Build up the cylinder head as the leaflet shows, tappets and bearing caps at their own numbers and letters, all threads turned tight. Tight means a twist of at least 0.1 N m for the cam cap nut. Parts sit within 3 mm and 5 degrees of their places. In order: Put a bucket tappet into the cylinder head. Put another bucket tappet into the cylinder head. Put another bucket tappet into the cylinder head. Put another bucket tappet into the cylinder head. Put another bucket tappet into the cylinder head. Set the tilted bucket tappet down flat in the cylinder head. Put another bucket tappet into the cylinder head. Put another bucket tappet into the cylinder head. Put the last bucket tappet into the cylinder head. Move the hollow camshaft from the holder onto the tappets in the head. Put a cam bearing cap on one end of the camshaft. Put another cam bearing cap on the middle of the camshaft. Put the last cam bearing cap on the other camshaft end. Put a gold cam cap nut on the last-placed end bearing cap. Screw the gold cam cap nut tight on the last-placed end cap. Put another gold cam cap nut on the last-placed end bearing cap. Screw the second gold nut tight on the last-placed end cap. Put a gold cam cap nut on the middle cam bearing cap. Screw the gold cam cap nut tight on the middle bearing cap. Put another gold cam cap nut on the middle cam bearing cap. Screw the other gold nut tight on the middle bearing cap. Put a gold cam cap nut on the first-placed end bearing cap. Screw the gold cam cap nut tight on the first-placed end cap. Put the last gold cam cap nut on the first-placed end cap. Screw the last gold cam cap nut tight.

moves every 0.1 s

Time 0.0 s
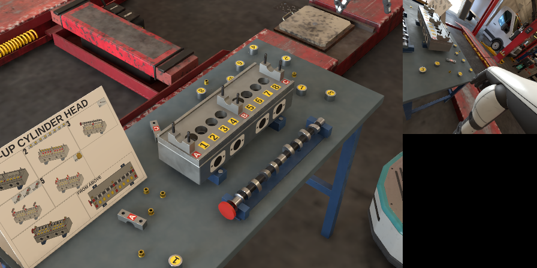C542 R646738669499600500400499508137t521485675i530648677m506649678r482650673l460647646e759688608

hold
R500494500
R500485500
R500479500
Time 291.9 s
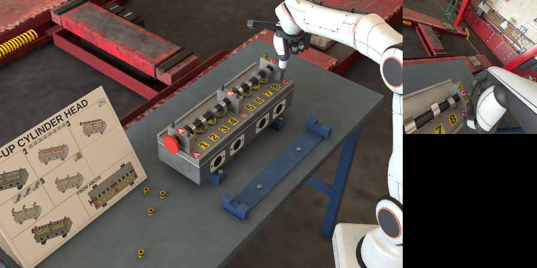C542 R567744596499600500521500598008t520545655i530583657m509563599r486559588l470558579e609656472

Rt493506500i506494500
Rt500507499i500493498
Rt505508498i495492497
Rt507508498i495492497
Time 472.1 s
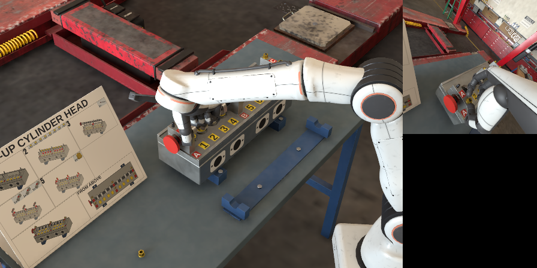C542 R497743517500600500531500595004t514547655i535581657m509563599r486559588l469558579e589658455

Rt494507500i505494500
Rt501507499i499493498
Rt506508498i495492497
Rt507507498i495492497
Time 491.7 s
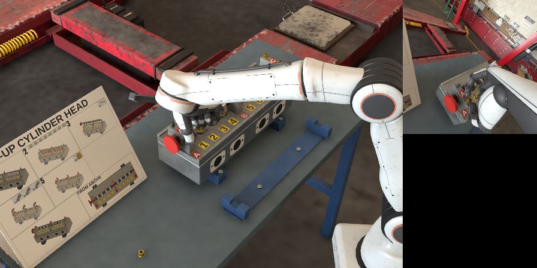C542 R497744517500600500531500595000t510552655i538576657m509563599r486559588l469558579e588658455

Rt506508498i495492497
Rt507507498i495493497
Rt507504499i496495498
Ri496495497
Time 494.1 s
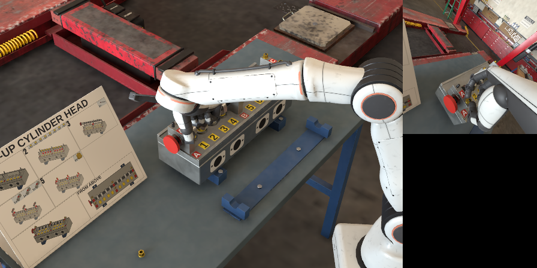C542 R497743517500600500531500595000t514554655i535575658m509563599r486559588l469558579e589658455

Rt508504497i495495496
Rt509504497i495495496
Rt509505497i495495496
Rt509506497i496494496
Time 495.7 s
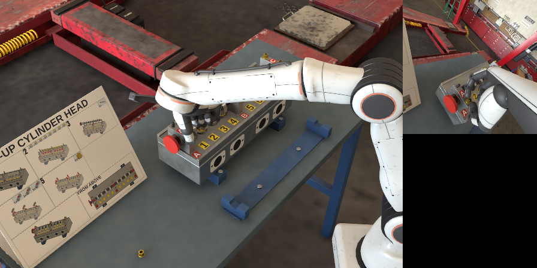C542 R497744517500600500531500595000t512554654i536574656m509563599r486559588l469558579e589658455

Rt507505499
Rt506504499i496496498
Rt507504498
Rt507504498i496496497
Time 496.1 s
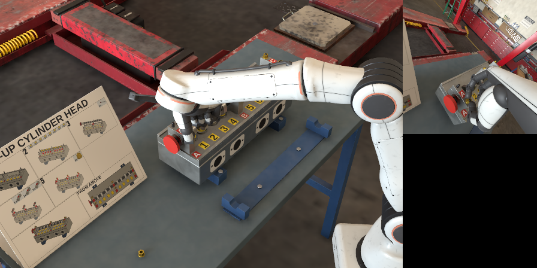C542 R497744517500600500531500595000t514553655i534575658m509563599r486559588l469558579e589658455

Rt508504497i496496496
Rt509504497i496496496
Rt509505497i496495496
Rt508506497i496494497
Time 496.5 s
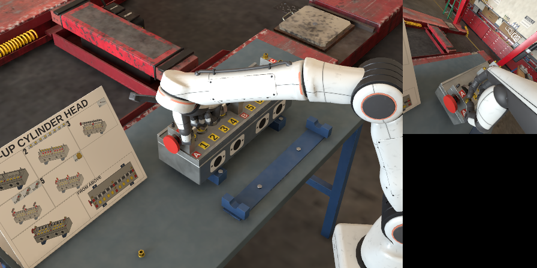C542 R497744517500600500531500595000t521550655i528578657m509563599r486559588l469558579e589658455

Rt507506497i498494497
Rt503499500i498501500
Rt502496500i500503499
Rt501495500i499505499
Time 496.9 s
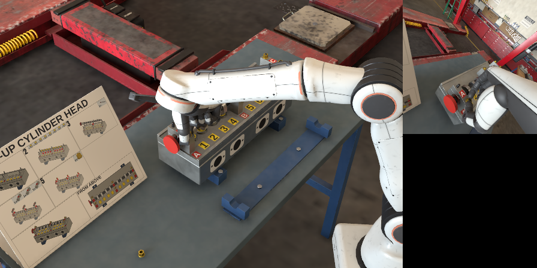C542 R497744517500600500531500595004t525547655i526581657m509563599r486559588l469558579e589658455

R501500500t498496500i501504500
Rt493499500i506501500
Rt488503500i510497500
Rt488506500i511494500
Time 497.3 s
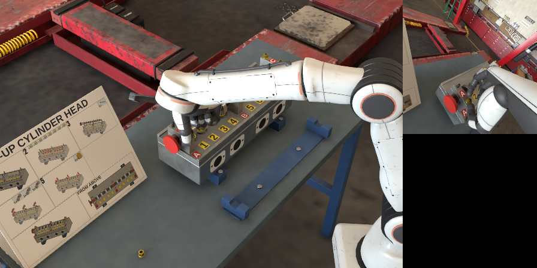C542 R497744517500600500531500595006t517546655i532582657m509563599r486559588l469558579e589658455

Rt493507500i506494500
Rt500507500i500493499
Rt505508499i495492498
Rt507508498i495492497
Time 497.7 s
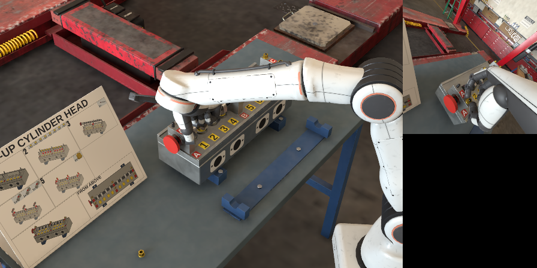C542 R497744517500600500531500595000t511554655i537574657m509563599r486559588l469558579e589658455

Rt507505498i496494497
Rt507504498i496495496
Rt507503498i495495496
Rt508504497i495495496
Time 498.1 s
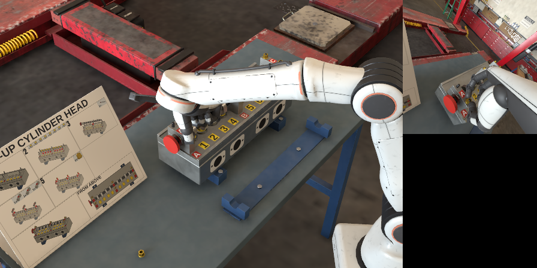C542 R497744517500600500531500595000t514552655i533576658m509563599r486559588l469558579e589658455

Rt509504497i495495496
Rt510505497i496495496
Rt509506497i496494496
Rt508507497
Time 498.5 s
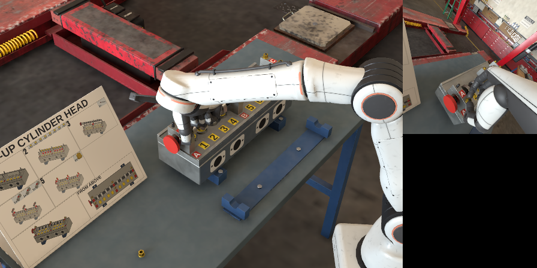C542 R497744517500600500531500595000t522550655i527579658m509563599r486559588l469558579e589658455

Rt506507497
Rt502498500i500501499
Rt501495500i500504499
Rt500495500i500504499
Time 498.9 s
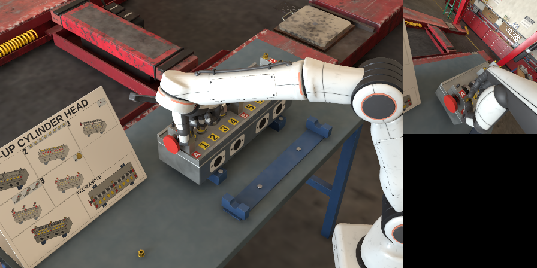C542 R497744517500600500531500595005t525546655i526582657m509563599r486559588l469558579e589658455

Rt495497500i504502500
Rt490502500i509499500
Rt487505500i511495500
Rt491507500i508494500
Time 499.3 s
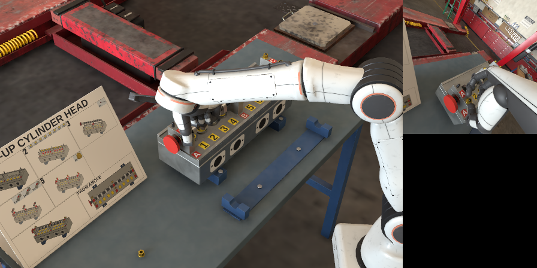C542 R497744517500600500531500595002t512548655i537580657m509563599r486559588l469558579e588658455

Rt497507499i502494499
Rt504508499i497493498
Rt506508498i494492497
Rt507505499
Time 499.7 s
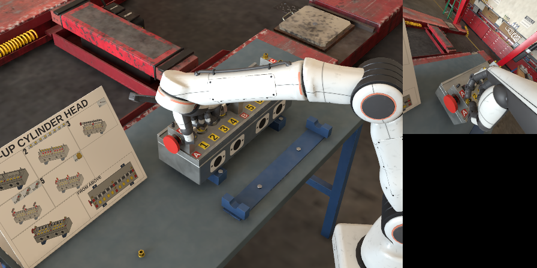C542 R497744517500600500531500595000t512555655i535574657m509563599r486559588l469558579e589658455

Rt506504499
Rt507504498i497496497
Rt508504498i496496497
Rt508504497i495496496
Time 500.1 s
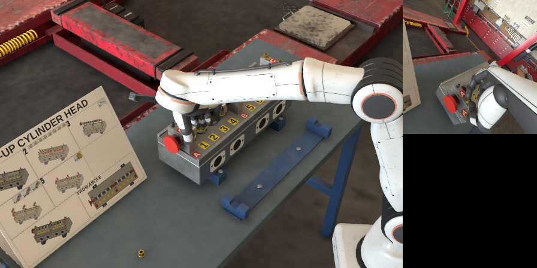C542 R497744517500600500531500595000t516552655i533576658m509563599r486559588l469558579e589658455

Rt509504497
Rt509505496i496495496
Rt509506497i497494497
hold
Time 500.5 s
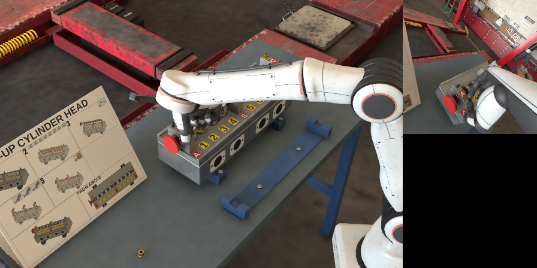C542 R497744517500600500531500595000t521550654i527578658m509563599r486559588l469558579e589658455

Rt503499500i498501500
Rt502496500i499504499
Rt501495500i499505499
Rt498496500i502503500
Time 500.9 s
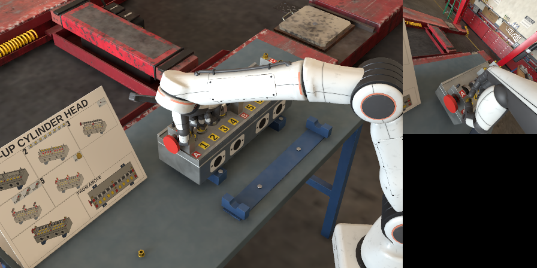C542 R497744517500600500531500595006t524546655i526583657m509563599r486559588l469558579e589658455

Rt492500500i507500500
Rt488504500i511496500
Rt488506500i510494500
Rt494506500i504494500
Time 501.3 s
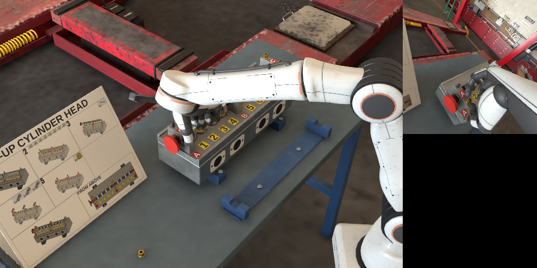C542 R497744517500600500531500595000t510550655i538578657m509563599r486559588l469558579e589658455

Rt502507499i499493498
Rt506508498i495492497
Rt506508498i495493497
Rt506504499i496496498
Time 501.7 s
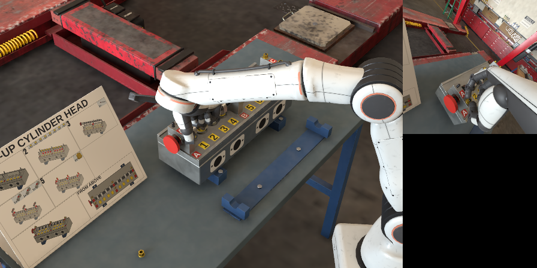C542 R497744517500600500531500595000t512554655i535574657m509563599r486559588l469558579e589658455

Rt507504499
Rt508504498i496496497
Rt509504498i496496497
Rt509504497i495496496
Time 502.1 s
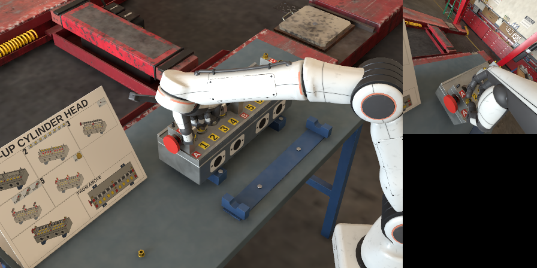C542 R497744517500600500531500595000t515552655i533577658m509563599r486559588l469558579e589658455

Rt510505497i496495496
Rt510505497i496494496
Rt510506497i498494497
hold
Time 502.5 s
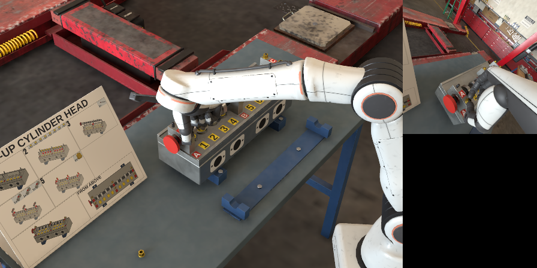C542 R497744517500600500531500595000t520550655i526578657m509563599r486559588l469558579e589658455

Rt505504498i500497498
Rt504498499i500502499
Rt503495500i499505500
hold
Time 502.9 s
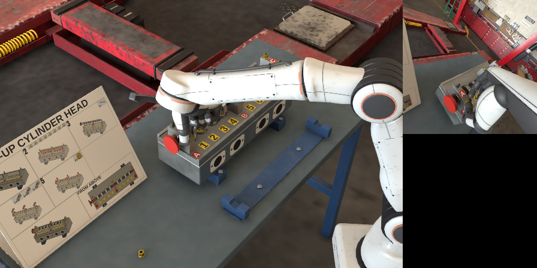C542 R497744517500600500531500595004t524547654i526581657m509563599r486559588l469558579e589658455

Rt500497500
Rt499499500i501501500
hold
Rt500501500i499500500
Rt501502500i499502499m500499504r500499502l500499501
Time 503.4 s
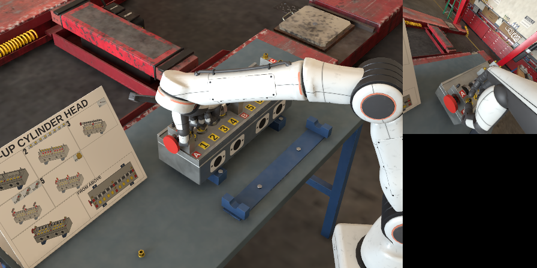C542 R497744517500600500531500595008t524544655i526584657m509563599r486559588l469558579e588658455

Ri499503499m499500503r500498505l500500502
Rm499500503l500500502
R500499500500498500500t500502500i500499500m500500503l500500502
R499498499500496501500i500499500r500500501
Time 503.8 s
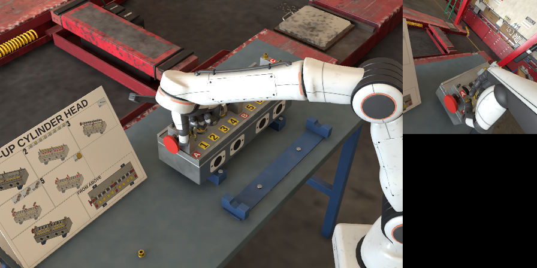C542 R497744517500600500529500596006t525547655i525586657m509562604r486557593l469557582e589658455

R500497499500491501500m500499502l501499502
R500497499500486500500
R501499500500483500500
R501499500500482501500l501499501
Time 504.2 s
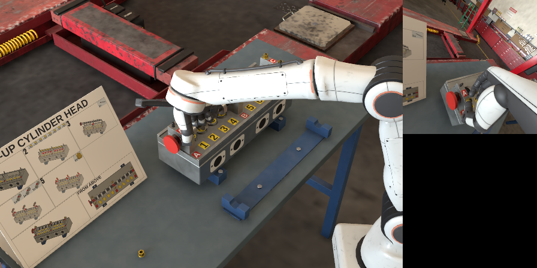C542 R496743517500600500508500600005t525548655i525586657m509562605r486557594l470556584e594656454

R502499500500482501500
R501499500500482501500
R501500500500484501500
R501500500500487501500
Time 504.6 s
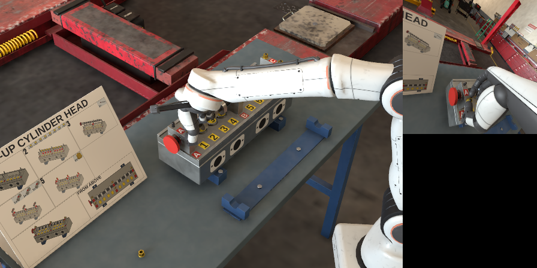C542 R496744517500600500483500598005t525548655i525586657m509562605r486557594l470555584e601654452

R501501500500492500500
R501500500500497500500
hold
hold
Rt500505500i501495500
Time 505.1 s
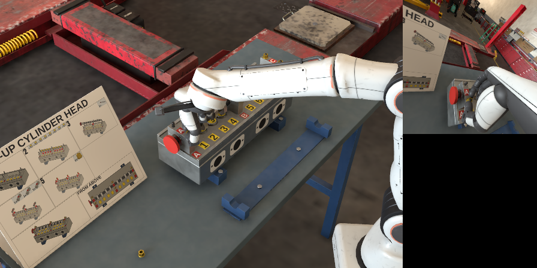C542 R496744517500600500478500598005t525548655i525586657m509562605r486557594l470555584e603654452

R501500500
Ri501495500
Rt500499500i500499500
Rt500504497i500495497m500500498r500500498l500500499
Rt501511494i502490494m500500495r500500496l500500496
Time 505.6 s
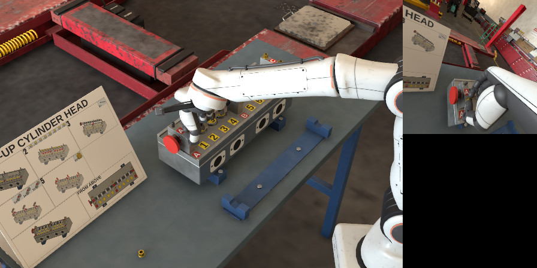C542 R496744517500600500478500598000t525551654i526581656m509562604r486557593l470555584e603654452

Rt502515493i503486492r500500496l501501496
Rm500500495r500500496l501501496
Rt502515494i502486493m500500496r500500496l501501496
Rm500500496r500500496
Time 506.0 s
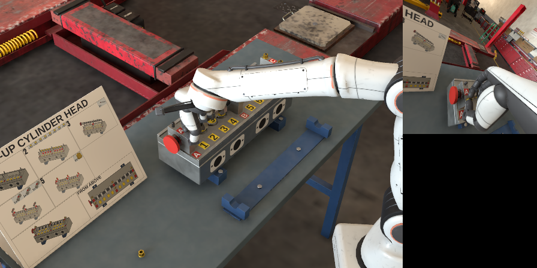C542 R496744517500600500478500598000t525552654i527580656m509562598r486557588l470557578e603654452

Rm500500496r500501496l500501497
Ri502486492m500500496r500501496l500501497
Rm500500496r499501496l500501497
R500500500500503500500m500501496r499501497l500501497
